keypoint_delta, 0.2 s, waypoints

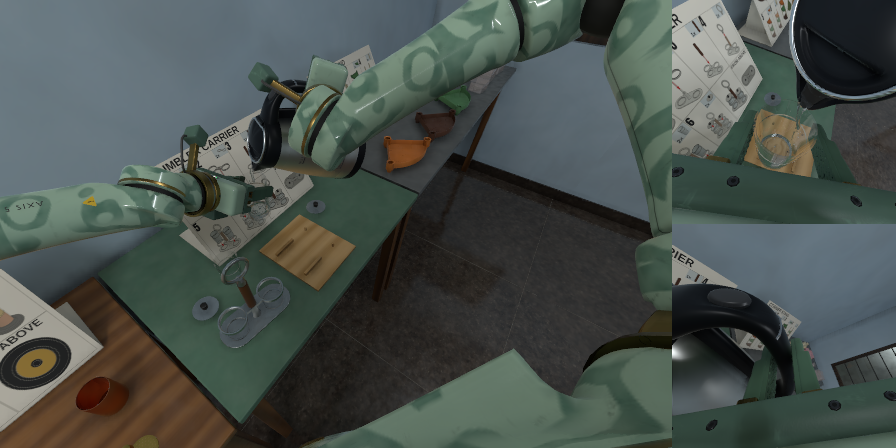R -36 215 497, -13 20 97, 30 -93 23, 17. L -162 371 423, 36 56 75, 90 0 -43, 57. Base. Camera 1464, 0 75 66, 100 0 0

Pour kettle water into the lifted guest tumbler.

R501496499505483503495515495 L500499499496500502504500498
